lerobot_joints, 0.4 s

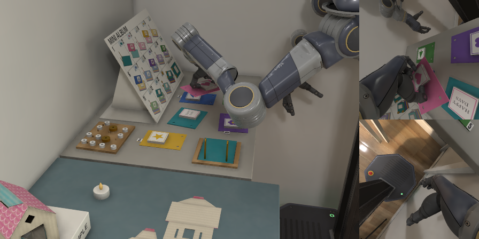R joints 2 -45 -4 142 2 -100 0, 102 -169 761, -65 4 -76, 76 7 -64, 96, tips 15 -12 123, 21 106 124, 4 106 125, -13 107 122, -28 104 102. L joints 25 59 -64 82 92 -89 -93, 453 5 872, 24 -25 -94, 72 69 0, 28, tips 16 -18 107, 16 -78 107, 6 -45 63, -10 -43 56, -22 -42 50. Torso joints 510. Base. Camera 273 1249 1401, 19 -87 -46, -98 -21 0
{"right_j1.pos": 1.9, "right_j2.pos": -45.2, "right_j3.pos": -4.0, "right_j4.pos": 142.3, "right_j5.pos": 1.8, "right_j6.pos": -100.4, "right_j7.pos": -0.4, "right_grip.pos": 100, "right_thumb_x.pos": 14.9, "right_thumb_y.pos": -12.0, "right_thumb_z.pos": 123.1, "right_index_x.pos": 21.1, "right_index_y.pos": 105.7, "right_index_z.pos": 124.2, "right_middle_x.pos": 3.9, "right_middle_y.pos": 106.3, "right_middle_z.pos": 125.3, "right_ring_x.pos": -12.5, "right_ring_y.pos": 106.7, "right_ring_z.pos": 121.6, "right_little_x.pos": -28.2, "right_little_y.pos": 104.4, "right_little_z.pos": 102.2, "left_j1.pos": 25.1, "left_j2.pos": 59.4, "left_j3.pos": -64.4, "left_j4.pos": 82.0, "left_j5.pos": 92.2, "left_j6.pos": -88.7, "left_j7.pos": -93.4, "left_grip.pos": 29, "left_thumb_x.pos": 16.4, "left_thumb_y.pos": -17.9, "left_thumb_z.pos": 106.9, "left_index_x.pos": 16.0, "left_index_y.pos": -77.6, "left_index_z.pos": 107.2, "left_middle_x.pos": 6.1, "left_middle_y.pos": -44.8, "left_middle_z.pos": 63.0, "left_ring_x.pos": -10.0, "left_ring_y.pos": -43.2, "left_ring_z.pos": 55.8, "left_little_x.pos": -22.0, "left_little_y.pos": -41.7, "left_little_z.pos": 50.5, "t1.pos": 510.4, "forward.pos": 0.0, "left.pos": 0.0, "turn_left.pos": 0.0}

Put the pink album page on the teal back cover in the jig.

{"right_j1.pos": 1.9, "right_j2.pos": -45.1, "right_j3.pos": -4.0, "right_j4.pos": 142.4, "right_j5.pos": 1.8, "right_j6.pos": -100.6, "right_j7.pos": -0.4, "right_grip.pos": 100, "right_thumb_x.pos": 14.9, "right_thumb_y.pos": -12.0, "right_thumb_z.pos": 123.1, "right_index_x.pos": 21.1, "right_index_y.pos": 105.6, "right_index_z.pos": 124.2, "right_middle_x.pos": 3.9, "right_middle_y.pos": 106.3, "right_middle_z.pos": 125.3, "right_ring_x.pos": -12.6, "right_ring_y.pos": 106.7, "right_ring_z.pos": 121.6, "right_little_x.pos": -28.2, "right_little_y.pos": 104.3, "right_little_z.pos": 102.2, "left_j1.pos": 46.2, "left_j2.pos": 53.3, "left_j3.pos": -65.2, "left_j4.pos": 97.1, "left_j5.pos": 88.0, "left_j6.pos": -90.6, "left_j7.pos": -84.3, "left_grip.pos": 13, "left_thumb_x.pos": 16.0, "left_thumb_y.pos": -25.6, "left_thumb_z.pos": 104.9, "left_index_x.pos": 17.0, "left_index_y.pos": -69.3, "left_index_z.pos": 105.3, "left_middle_x.pos": 6.1, "left_middle_y.pos": -44.9, "left_middle_z.pos": 63.1, "left_ring_x.pos": -10.1, "left_ring_y.pos": -43.4, "left_ring_z.pos": 55.7, "left_little_x.pos": -21.4, "left_little_y.pos": -41.3, "left_little_z.pos": 50.7, "t1.pos": 509.5, "forward.pos": 0.0, "left.pos": 0.0, "turn_left.pos": 0.0}
